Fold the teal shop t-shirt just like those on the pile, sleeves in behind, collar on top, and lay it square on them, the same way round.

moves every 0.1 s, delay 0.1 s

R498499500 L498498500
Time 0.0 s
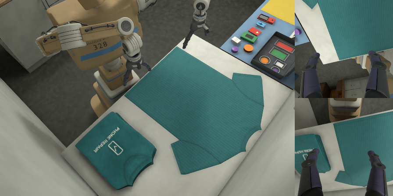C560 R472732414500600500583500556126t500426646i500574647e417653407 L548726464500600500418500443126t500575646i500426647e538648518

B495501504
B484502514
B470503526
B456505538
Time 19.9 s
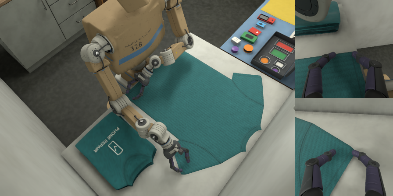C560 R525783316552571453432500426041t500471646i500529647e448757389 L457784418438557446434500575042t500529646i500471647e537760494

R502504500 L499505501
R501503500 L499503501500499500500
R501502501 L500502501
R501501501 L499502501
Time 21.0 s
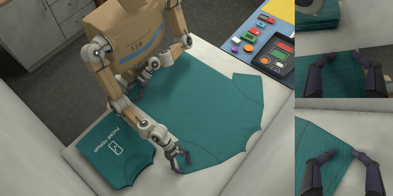C560 R526786316552571453432500426041t500471646i500529647e448757389 L457786418439557446434500575042t500529646i500471647e536761495

R500502501 L501501500
R500502501t500499500 L501501500
R499502502500500500500
Lt500500499
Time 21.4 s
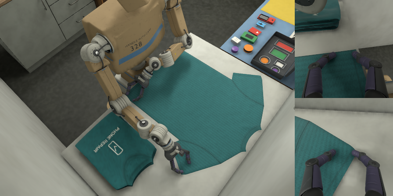C560 R526786315552571452432500426042t500471646i500529646e447757389 L457787417438557446434500575042t500530646i500472647e536761495

R500502501 L500501501
hold
Rt500499501 Lt500499500
Li500499500
hold
R500502502t500503500i500497500 Lt500497500i500503500
R501502503t500505500i500496500 L502501500t500496500i500505500
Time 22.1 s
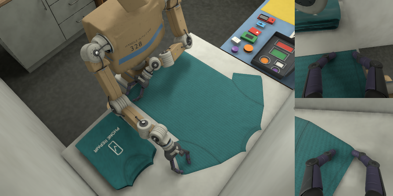C560 R526786315552570452432500426041t500471646i500529646e447757389 L457787417439557446434500575042t500530646i500471646e536761495

R501502504t500505500 L503501499
R502502504t500505500i500496500 L503501499t500496500i500505500
R502502504t500506500i500496501 L503501499t500496500i500505500
R502502504t500505500i500496501 L503501499t500496500i500505500
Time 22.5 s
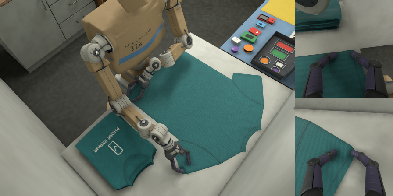C560 R527786316552570452433500426034t500476646i500526646e448757389 L458787417438557446434500575033t500526646i500476646e537761495

R501502504t500505500i500501500 L503501499t500496500i500505500
R501502504t500506500 L503501499t500496500i500505500
R502502504t500506500 L503501499t500496500i500505500
R501501504t500505500 L503501499t500496500i500505500
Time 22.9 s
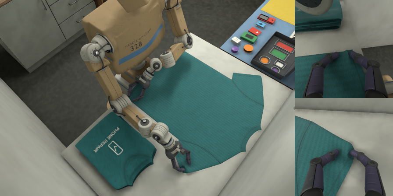C560 R528786317552570452433500426028t500482646i500526647e448757389 L459787416438557446434499575025t500523646i500482647e537760494

R501501504t500505500 L503501499t500496500i500505500
R501501503t500506500 L503501499t500495500i500505500
R501501503t500505500 L503501499t500501500i500505500
R500501503t500505500 L502501499i500505500
